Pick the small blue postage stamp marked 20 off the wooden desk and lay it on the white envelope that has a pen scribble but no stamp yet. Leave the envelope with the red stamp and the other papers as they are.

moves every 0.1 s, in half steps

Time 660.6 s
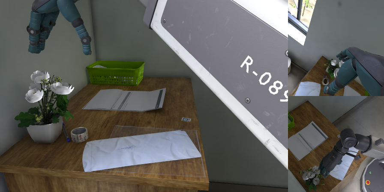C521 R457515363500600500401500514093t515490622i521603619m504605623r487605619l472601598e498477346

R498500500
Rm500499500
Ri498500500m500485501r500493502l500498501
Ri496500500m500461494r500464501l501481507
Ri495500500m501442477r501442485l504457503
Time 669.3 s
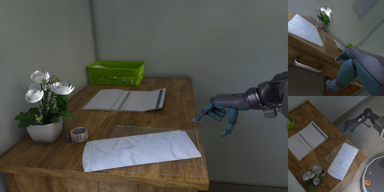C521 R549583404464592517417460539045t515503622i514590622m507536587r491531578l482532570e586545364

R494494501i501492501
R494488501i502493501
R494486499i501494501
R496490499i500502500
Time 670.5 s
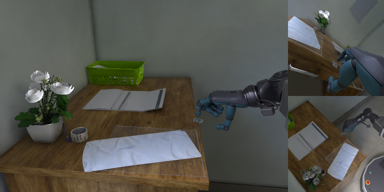C521 R547580405461590519419456538033t516511613i515583613m507536587r491531578l482532570e586545364

R493504505506500511500t501509494i502490495
R493504505506500511500t501509496i501490498
R493504505508500513500t501510498i501491499
R491504505506500513500t501505499i501495499
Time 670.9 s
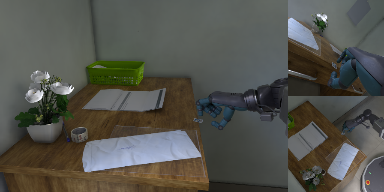C521 R546581407452585523423447536014t517525604i517570605m507536587r491531578l482532570e587550365

R491506505506500511500i501495500
R491504505506500511500
R493504505506500511500t500501500
R493504505506498511500t500503500
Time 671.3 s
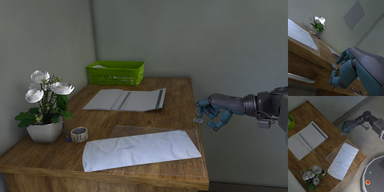C521 R544582408445579526428439534009t518527604i518565605m507536587r491531578l482532570e587554365

R493504505506498511500t500502500
R491506505506500511500t500501499i500497498m500500499
R490506504506500511500t500501500i499500500m499500500
R493504505506500511500i500501500
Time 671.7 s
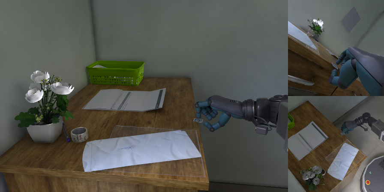C521 R542582410438573529434432530006t518529603i518563604m506536586r491531578l482532570e587559366

R493504505m500500501
R491506505i500501500
R489502506
R491500505
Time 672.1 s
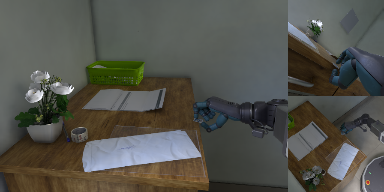C521 R540583411436571530436429530006t518530604i518565605m506536587r491531578l482532570e586562367

R492498503
R492500501
hold
R494498501
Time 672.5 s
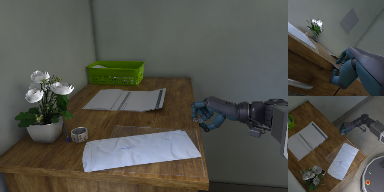C521 R539584411436571530436429530006t518530604i518565605m506536587r491531578l482532570e585562368

R494498501
R494500499
R498500500
Rt500501500
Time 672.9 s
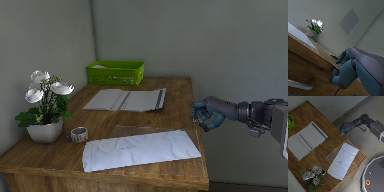C521 R539583412436571530436429530006t517530604i518565605m506536587r491531578l482532570e585562368

hold
R498498498
hold
Rt500501500
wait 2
R500496498t501501500
R500490498
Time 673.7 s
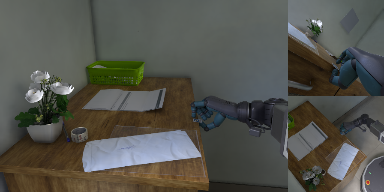C521 R539583411436571530436429529005t517531604i518565605m506536587r491531578l482532570e585561368

R498486500
R498484500
R498486498
R498490498
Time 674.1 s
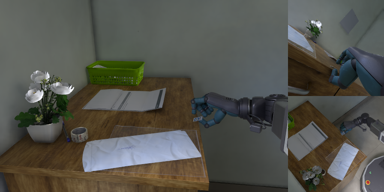C521 R539580411436571530436429530005t518531604i518565605m506536587r491531578l482532570e585559368

hold
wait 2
Rt499503500i500497500
Rt500504500i501495499
Rt500504500
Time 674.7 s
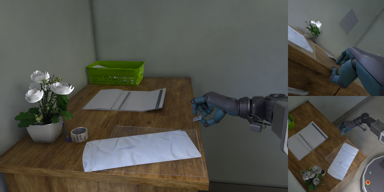C521 R539580411436571530436429530002t517533604i518563605m506536587r491531578l482532570e585559368

Rt500503500i501495499
Ri500496499
Rt500502500i500496499
Rt500502500i500496499
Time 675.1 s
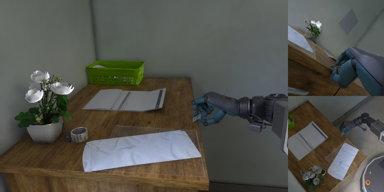C521 R539580411436571530436429530000t518537604i519557603m506536587r491531578l482532570e585559368

Rt500503500i501496499
Rt500503500i501496500
Rt500503500i500497500
R498496500t500503500
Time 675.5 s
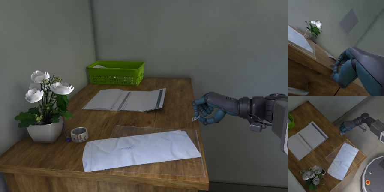C521 R539580411436571530436429530000t517539605i520553603m506536587r491531578l482532570e585559368

R498492500t500503499i500496498
R498484498t500504499
R495476497
R489472496t501501498i501498498m500500499
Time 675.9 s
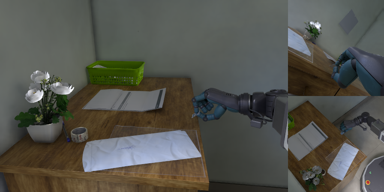C521 R539576411436571530436429530000t517540605i519553604m506536587r491531578l482532570e585556367

R483474493t501503496i501495496m500499496r500499497l501500498
R485480492m500498496r500499496l502499496
Rm500498496r500499496
Ri501496498m500498496r500499496l502499496
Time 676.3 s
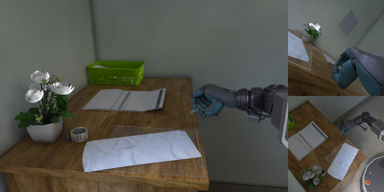C521 R536573410436571530436429530000t518539604i520552602m507534583r491530575l483531566e583553366

R498500500m500498496r500499496l501499496
Rm500499496r500499496
R487496496500498498500m500499496r500499496l501500497
R472492488499492492500t500505498m500499496r500499496
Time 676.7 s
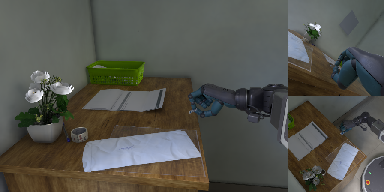C521 R535572410436572529435430529000t518539604i520552602m507533578r492529571l483530562e582552366

R450486479498488486500m500499496r500499496l501501498
R433480474498486484500m500500497r500500496l501501498
R420478466496486484500m500500497
R413482459496486484500r500500497
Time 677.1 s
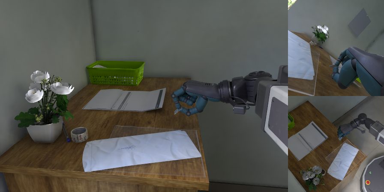C521 R521569403443579521424439524000t517539604i520552602m507532574r492529567l483531559e571545365

R410488455495486483500r500500497
R412492453495484483500
R413496451496484484500
R413500451498486484500
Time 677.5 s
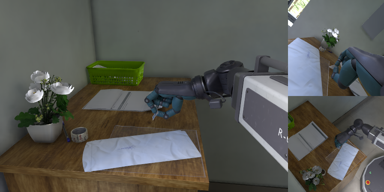C521 R505568394450586514416448517000t517539604i520552602m507532573r492529566l483531559e555538361

R413504449498486484500
R415508448496484484500
R417514450496484484500
R418524454495484483500
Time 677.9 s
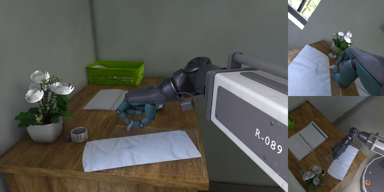C521 R486571381461592506408461508000t517539604i520552602m507532573r492529566l483531559e539535356

R429532460495486483500
R443534470496486484500
R460528480496488488500
R476520488499492492500
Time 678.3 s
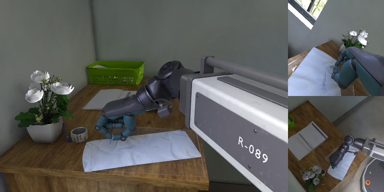C521 R476577375470596501404470500000t517539604i520552602m507532573r492529566l483531559e526537355

R487512494499496496500
R494504499500498498500
R498500500
hold
hold
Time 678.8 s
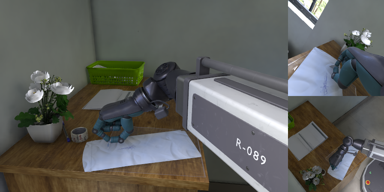C521 R475578375473596500404473499000t517539604i520552602m507532573r492529566l483531559e524537355

R500500500t501502499i500499499m500501501r499501499l500500502
Rt500494501i498509501m500502507r499500503l501500504
R502500500t500485502i497520503m500502511r499502510l500501507
R504500499t499483502i497522503m500503511l499502510
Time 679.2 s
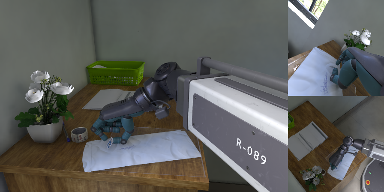C521 R475578375472596500404472499004t517530605i518565605m507534581r491530573l483531563e524537355

R506500501t499487501l499502508
R508498501r500501503l499501506
R512496498t500497499m500501502
R514494498l500500501
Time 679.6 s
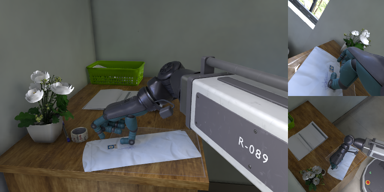C521 R478578375472596500404472499020t516521605i517575605m507536586r491531578l481532570e526537355

R514490500l501500501
R516482502
R518468501
R520454499
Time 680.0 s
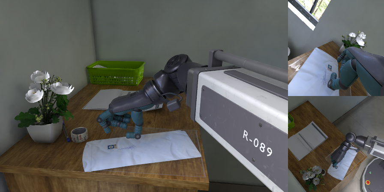C521 R482573375472596500404472499020t516521605i517575605m507536587r491531578l482532570e529534355

R522444499
R524436498
R520438501
R516450502
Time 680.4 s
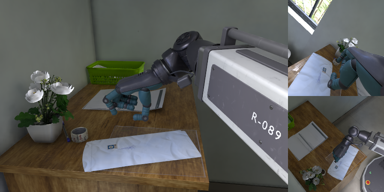C521 R487560375472596500404472499020t516521605i517575605m507536587r491531578l482532570e533523355

R510470500
R504488499
hold
hold
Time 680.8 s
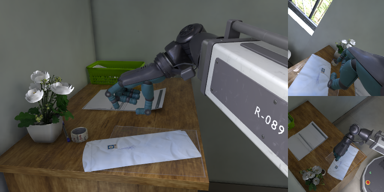C521 R488557375472596500404472499020t516521605i517575605m507536587r491531578l482532570e534520355

hold
hold
hold
hold
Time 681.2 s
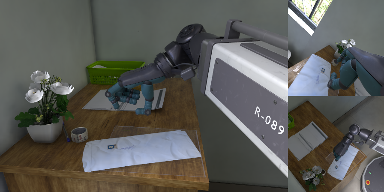C521 R488557375472596500404472499020t516521605i517575605m507536587r491531578l482532570e534520355

hold
hold
hold
hold
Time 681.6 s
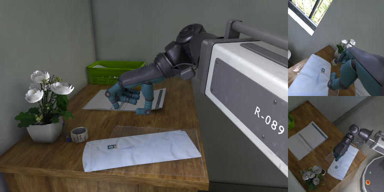C521 R488557375472596500404472499020t516521605i517575605m507536587r491531578l482532570e534520355

done
